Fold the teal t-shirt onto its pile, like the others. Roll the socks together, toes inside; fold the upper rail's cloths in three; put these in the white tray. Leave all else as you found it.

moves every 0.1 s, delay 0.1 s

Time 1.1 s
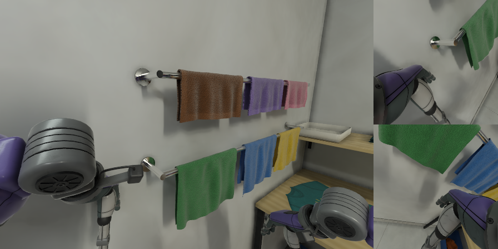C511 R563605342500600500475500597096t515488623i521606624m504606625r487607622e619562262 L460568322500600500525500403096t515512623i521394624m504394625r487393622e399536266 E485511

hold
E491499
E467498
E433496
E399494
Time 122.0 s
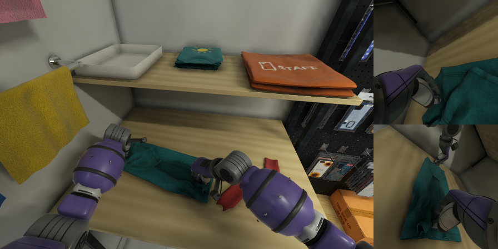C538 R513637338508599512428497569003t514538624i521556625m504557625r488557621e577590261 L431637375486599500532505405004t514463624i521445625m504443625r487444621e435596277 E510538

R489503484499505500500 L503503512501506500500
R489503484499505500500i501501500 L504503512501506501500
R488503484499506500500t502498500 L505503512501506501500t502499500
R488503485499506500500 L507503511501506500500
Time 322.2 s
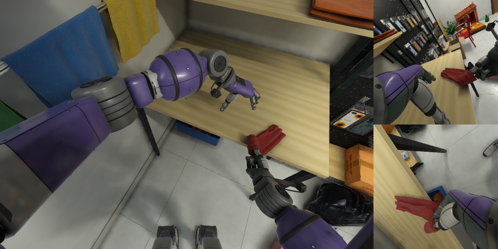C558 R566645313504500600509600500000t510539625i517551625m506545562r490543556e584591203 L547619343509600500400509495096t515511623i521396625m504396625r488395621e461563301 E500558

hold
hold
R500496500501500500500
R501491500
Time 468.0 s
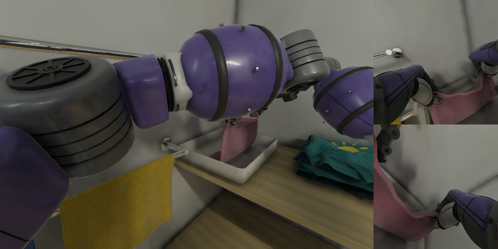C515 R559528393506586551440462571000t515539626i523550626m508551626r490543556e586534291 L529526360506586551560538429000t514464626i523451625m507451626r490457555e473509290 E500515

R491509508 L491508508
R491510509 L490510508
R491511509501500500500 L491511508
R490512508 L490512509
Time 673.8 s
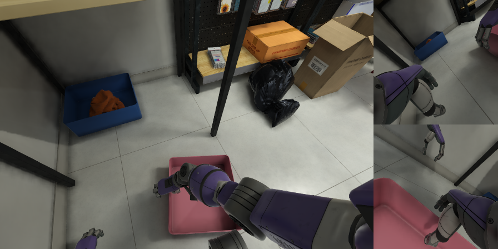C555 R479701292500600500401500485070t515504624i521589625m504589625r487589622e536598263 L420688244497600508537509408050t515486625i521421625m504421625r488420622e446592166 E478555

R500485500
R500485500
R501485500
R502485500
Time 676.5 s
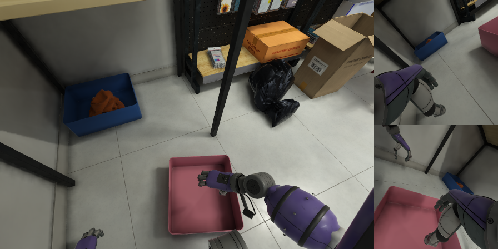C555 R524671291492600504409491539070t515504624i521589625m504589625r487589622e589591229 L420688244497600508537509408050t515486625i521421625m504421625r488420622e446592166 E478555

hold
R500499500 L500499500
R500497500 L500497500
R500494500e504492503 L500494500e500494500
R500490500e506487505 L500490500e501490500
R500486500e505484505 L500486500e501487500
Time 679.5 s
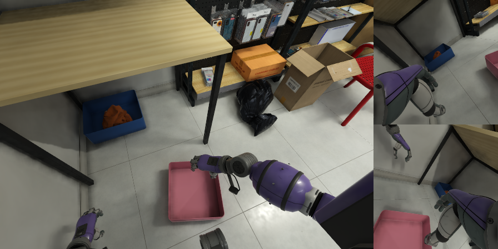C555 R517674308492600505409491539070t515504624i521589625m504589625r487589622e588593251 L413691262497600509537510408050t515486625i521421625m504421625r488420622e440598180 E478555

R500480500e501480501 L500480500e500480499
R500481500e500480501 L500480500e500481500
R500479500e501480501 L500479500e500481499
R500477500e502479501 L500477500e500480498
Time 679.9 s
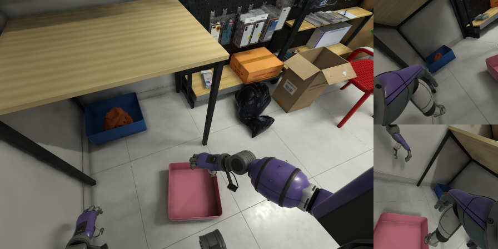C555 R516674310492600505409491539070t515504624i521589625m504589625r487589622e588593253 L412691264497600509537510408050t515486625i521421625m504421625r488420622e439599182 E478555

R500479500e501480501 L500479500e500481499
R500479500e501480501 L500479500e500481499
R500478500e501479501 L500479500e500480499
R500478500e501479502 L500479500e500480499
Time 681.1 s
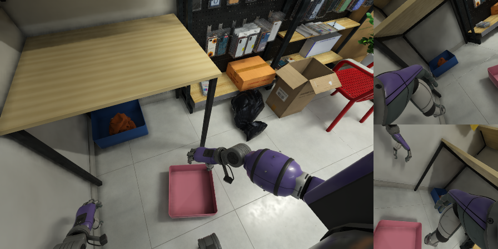C555 R514673316492600505409491539070t515504624i521589625m504589625r487589622e587593261 L410690270497600509537510408050t515486625i521421625m504421625r488420622e437600187 E478555

R500483500e498477502 L501483499e501479503
R501487499e497479502 L501487499e501480505
R500490499e497484502 L501490499499500500500e501485504
R500494499499500500500e499490502 L501494498e500491501
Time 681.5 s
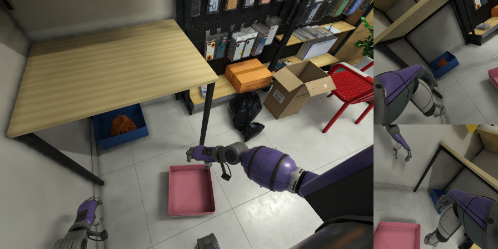C555 R512676320492600505409491539070t515504624i521589625m504589625r487589622e584593265 L408694273497600509537510408050t515486625i521421625m504421625r488420622e436601192 E478555

R500497498e501495501 L501497498e500496499
Le500499499
L500499500
R500499501
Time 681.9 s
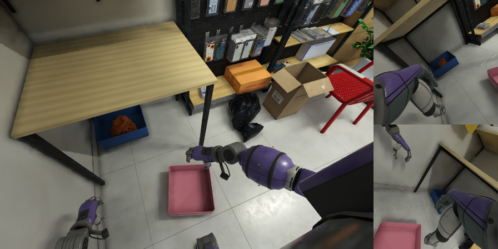C555 R512677320492600503409491539070t515504624i521589625m504589625r487589622e584594266 L408695273497600508537509408050t515486625i521421625m504421625r488420622e436601192 E478555

hold
hold
E508489
E528464
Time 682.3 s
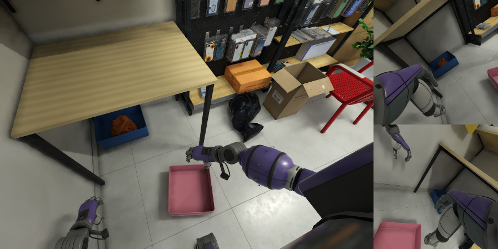C555 R513677319492600504409491540070t515504624i521589625m504589625r487589622e584594266 L409695273497600508537509407050t515486625i521421625m504421625r488420622e436602192 E478555

E556431
E580401
E593386
E589391
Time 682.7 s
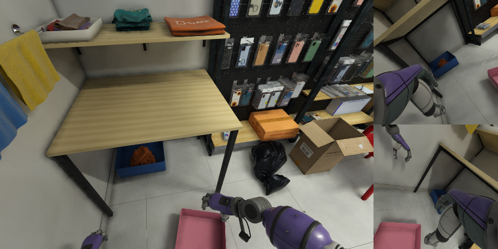C539 R532683311493600505420491559070t515504624i521589625m504589625r487589622e590599243 L420700289499600509515509402050t515486625i521421625m504421625r488420622e429607205 E491539

E568416
hold
hold
hold
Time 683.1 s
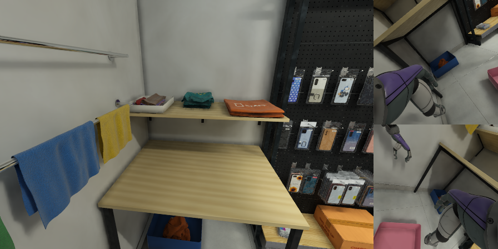C519 R553691298495600507439491579070t515504624i521589625m504589625r487589622e590607216 L440708307501600509488509401050t515486625i521421625m504421625r488420622e425615223 E507519

hold
hold
hold
hold
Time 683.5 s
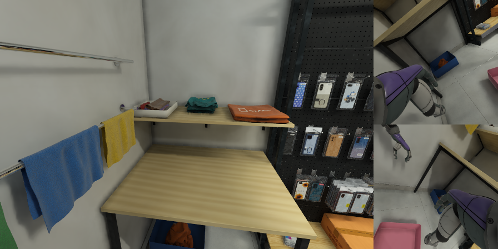C518 R554691297495600507440491580070t515504624i521589625m504589625r487589622e590607215 L441708308501600509487509401050t515486625i521421625m504421625r488420622e425615224 E508518

hold
hold
hold
hold
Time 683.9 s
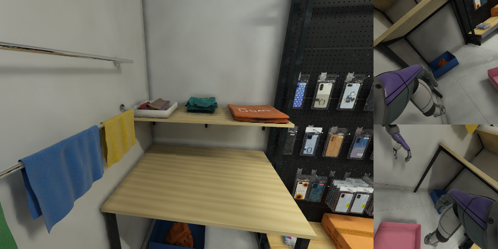C518 R554691297495600507440491580070t515504624i521589625m504589625r487589622e590607215 L441708308501600509487509401050t515486625i521421625m504421625r488420622e425615224 E508518

done
